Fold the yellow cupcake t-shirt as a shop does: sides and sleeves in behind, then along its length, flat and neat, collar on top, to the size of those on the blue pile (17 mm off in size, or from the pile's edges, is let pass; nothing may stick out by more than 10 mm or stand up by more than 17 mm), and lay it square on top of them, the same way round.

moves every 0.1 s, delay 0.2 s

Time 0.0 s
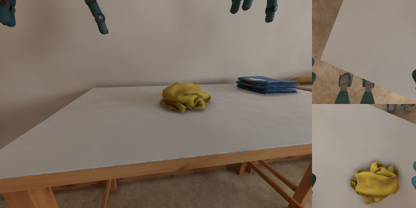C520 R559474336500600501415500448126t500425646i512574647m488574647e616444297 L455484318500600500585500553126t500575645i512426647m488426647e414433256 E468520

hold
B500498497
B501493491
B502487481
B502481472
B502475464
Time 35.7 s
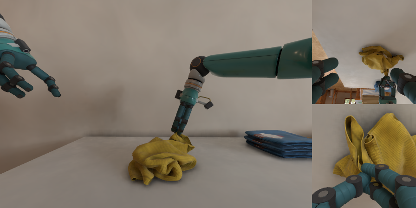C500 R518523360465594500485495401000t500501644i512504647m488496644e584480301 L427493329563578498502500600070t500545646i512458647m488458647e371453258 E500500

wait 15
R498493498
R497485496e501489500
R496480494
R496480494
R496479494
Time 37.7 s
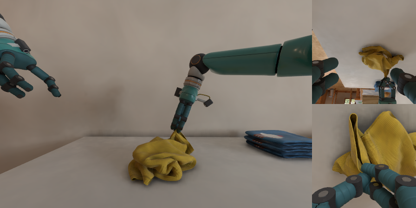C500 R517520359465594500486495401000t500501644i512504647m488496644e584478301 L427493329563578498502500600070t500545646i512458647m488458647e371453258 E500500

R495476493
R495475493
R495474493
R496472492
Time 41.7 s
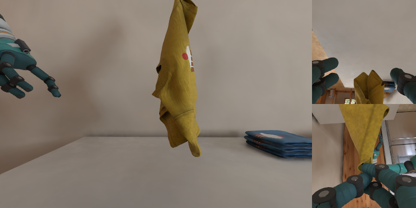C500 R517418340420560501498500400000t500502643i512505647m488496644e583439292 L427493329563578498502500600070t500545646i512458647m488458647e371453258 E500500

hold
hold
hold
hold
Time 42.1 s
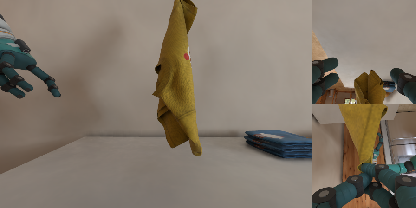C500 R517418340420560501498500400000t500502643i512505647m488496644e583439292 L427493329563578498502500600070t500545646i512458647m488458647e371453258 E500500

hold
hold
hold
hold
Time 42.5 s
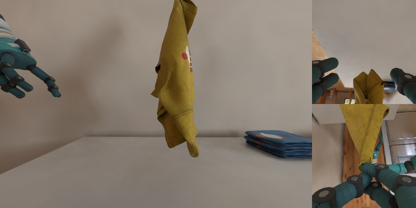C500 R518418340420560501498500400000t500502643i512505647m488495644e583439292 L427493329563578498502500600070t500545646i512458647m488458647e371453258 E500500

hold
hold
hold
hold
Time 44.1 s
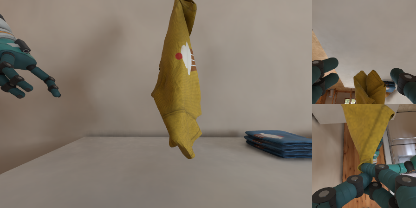C500 R517418340420560501498500400000t500502643i512505647m488495644e583439292 L427493329563578498502500600070t500545646i512458647m488458647e371453258 E500500

hold
hold
hold
hold
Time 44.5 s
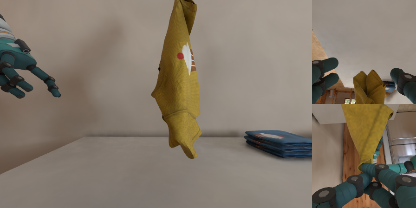C500 R517418340420560501498500400000t500502643i512505647m488495644e583439292 L427493329563578498502500600070t500545646i512458647m488458647e371453258 E500500

hold
hold
hold
hold
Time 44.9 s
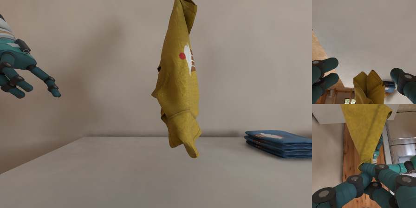C500 R517418340420560501498500400000t500502643i512505647m488495644e583439292 L427493329563578498502500600070t500545646i512458647m488458647e371453258 E500500

hold
hold
hold
hold
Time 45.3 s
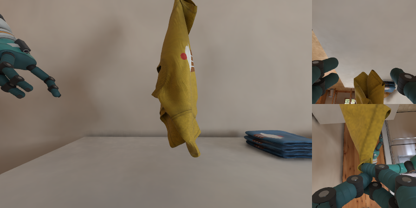C500 R517418340420560501498500400000t500502643i512505647m488495644e583439292 L427493329563578498502500600070t500545646i512458647m488458647e371453258 E500500

hold
hold
hold
hold
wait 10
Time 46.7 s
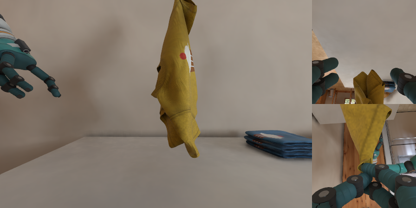C500 R517418340420560501498500400000t500502643i512505647m488495644e583439292 L427493329563578498502500600070t500545646i512458647m488458647e371453258 E500500

hold
hold
hold
hold
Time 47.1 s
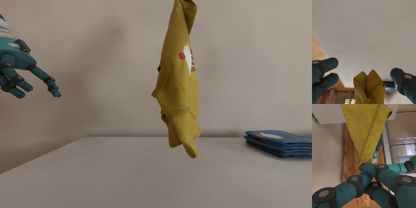C500 R517418340420560501498500400000t500502643i512505647m488495644e583439292 L427493329563578498502500600070t500545646i512458647m488458647e371453258 E500500

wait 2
L510502501499500496500t500495500i500504500m500504500
L520504503498501492500
L527506505497501489500
L530507505496502488500t500494499i500505499m500505499
L534508504496502486500t500499500i500501500m500501500
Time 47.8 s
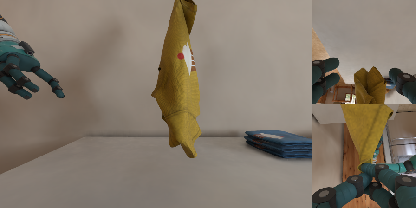C500 R517418340420560501498500400000t500502643i512505647m488495644e583439292 L431494329567574497503502600064t500541646i512460647m488460647e372454260 E500500

L537508503496502485500
L540510503495502484500
L542511503495502483500
L542511501495502483500e510518519
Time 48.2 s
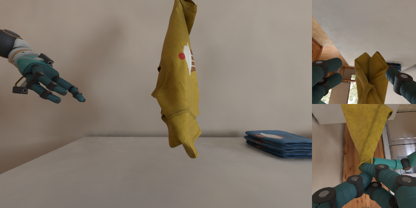C500 R517418340420560501498500400000t500502643i512505647m488495644e583439292 L446497331580559491506507600059t500539646i512462647m488462647e374459266 E500500

L542511500495502484500e512520520
L541512500493503485500e515521521
L539512499492503486500e517525522
L537511498491503488500e517525519
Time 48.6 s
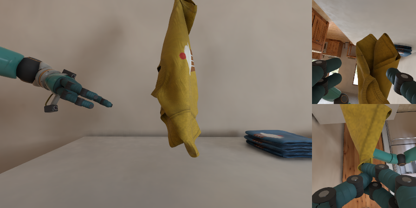C500 R518418340420560501498500400000t500502643i512505647m488495644e583439292 L465501332592537484512513598060t500539646i512462647m488462647e379467275 E500500

L534511498492503490500e518524518
L529509498493502491500
L524509497494501492500
L514505498497501495500
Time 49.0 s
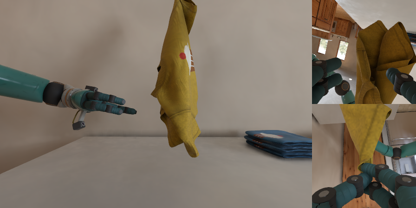C500 R517418340420560501498500400000t500502643i512505647m488495644e583439292 L481505331596517476520522595060t500539646i512462647m488462647e387477284 E500500

hold
hold
hold
hold
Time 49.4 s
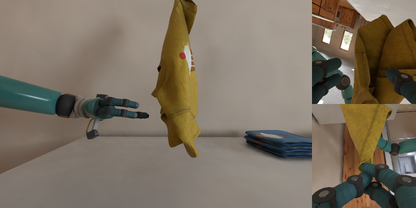C500 R517418340420560501498500400000t500502643i512505647m488495644e583439292 L488508330596508474524525594060t500539646i512462647m488462647e391483287 E500500

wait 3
L504500499t500495500i500505500m500505500
L509501497
L513501496t500495500i500505500m500505500
L514501495t500495500i500505500m500505500
L516501495t500492498i500506499m500506499
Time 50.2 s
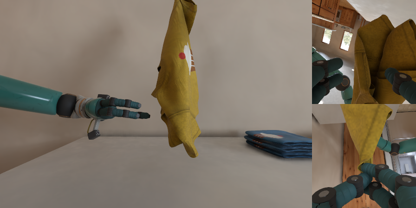C500 R517418340420560501498500400000t500502643i512505647m488495644e583439292 L490508330596508474523525594054t500536646i512465647m488465647e391483287 E500500

L517502495t500497500i500503500m500503500
L518502494t500493499i500505499m500505499
L518501494t500502500i500499500m500499500
L518501494t500502500i500499500m500499500
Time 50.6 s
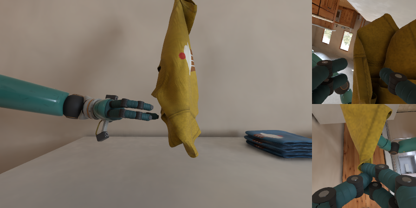C500 R517418340420560501498500400000t500502643i512505647m488495644e583439292 L496509328596508474524525594042t500529645i512470646m488470646e393484289 E500500

L518501494
L517502495
L515502496
L513501496e506498504
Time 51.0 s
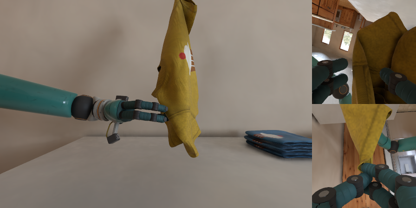C500 R517418340420560501498500400000t500502643i512505647m488495644e583439292 L504509325596508474523525594043t500530645i512470646m488470646e396486291 E500500

L511500496
L506500498
hold
hold
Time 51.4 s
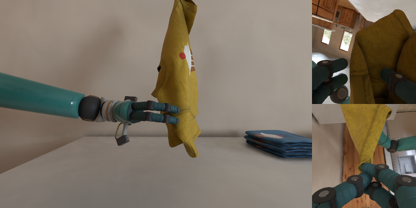C500 R517418340420560501498500400000t500502643i512505647m488495644e583439292 L510510323596508474524525594043t500531645i512470646m488470646e399486292 E500500

hold
L500500500t500496500i500505500m500505500
hold
Lt500496500
Lt500496500i500504500m500504500
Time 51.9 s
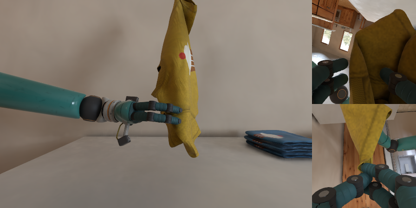C500 R517418340420560501498500400000t500502643i512505647m488495644e583439292 L511510323596508474523525594040t500529645i512472646m488472646e399486293 E500500

Lt500496500i500504500m500504500
Lt500496500i500504500m500504500
Lt500496500i500504500m500504500
Lt500496500i500504500m500504500
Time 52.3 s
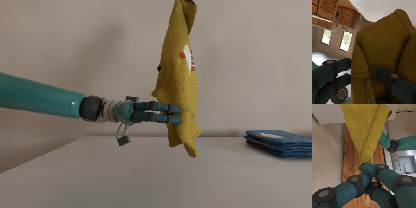C500 R517418340420560501498500400000t500502643i512505647m488495644e583439292 L511510323596508474523525594030t500524645i512477646m488477646e399486293 E500500

Lt500496500i500504500m500504500
Lt500496500i500504500m500504500
Lt500496500i500504500m500504500
Lt500496500i500504500m500504500
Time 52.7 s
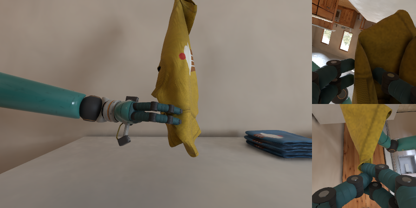C500 R517418340420560501498500400000t500502643i512505647m488495644e583439292 L511510323596508474523525594021t500519645i512482646m488482646e399486293 E500500

Lt500496500i500504500m500504500
Lt500496500i500504500m500504500
Lt500496500i500504500m500504500
Lt500496500i500504500m500504500
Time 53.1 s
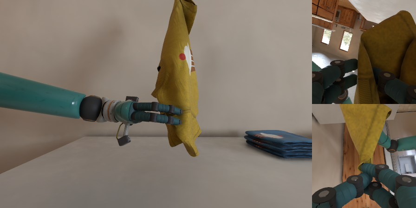C500 R517418340420560501498500400000t500502643i512505647m488495644e583439292 L511510323596508474523525594012t500515645i512486646m488486646e399486293 E500500

Lt500496500i500504500m500504500
Lt500496500i500504500m500504500
Lt500496500i500504500m500505500
Lt500496500i500505500m500505500
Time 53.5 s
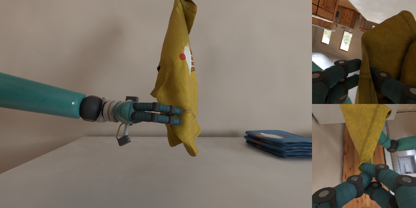C500 R517418340420560501498500400000t500502643i512505647m488495644e583439292 L511510323596508474523525594002t500510645i512490646m488490646e399486293 E500500

Lt500496500i500505500m500505500
Lt500495500i500506500m500506500
Lt500499499i500507499m500507499
Lt500492497i500508497m500508497
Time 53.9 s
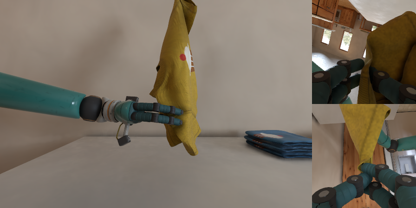C500 R517418340420560501498500400000t500502643i512505647m488495644e583439292 L511510323596508474523525594000t500509647i512492648m488493648e399486293 E500500

Lt500479489i500517491m500517491
Lt500468481i500524486m500524486
Lt500466478i500528484m500526484
Li500528484
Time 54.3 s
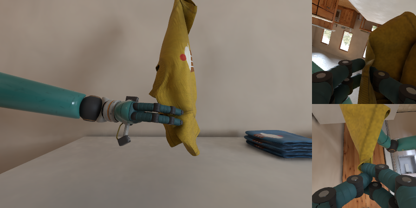C500 R517418340420560501498500400000t500502643i512505647m488495644e583439292 L511510323596508474523525594000t500509647i512493648m488495648e399486293 E500500

hold
hold
hold
hold
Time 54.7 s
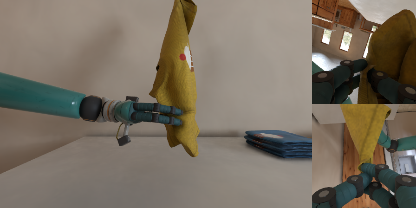C500 R517418340420560501498500400000t500502643i512505647m488495644e583439292 L511510323596508474523525594000t500507646i512496647m488495647e399486293 E500500

hold
hold
hold
hold
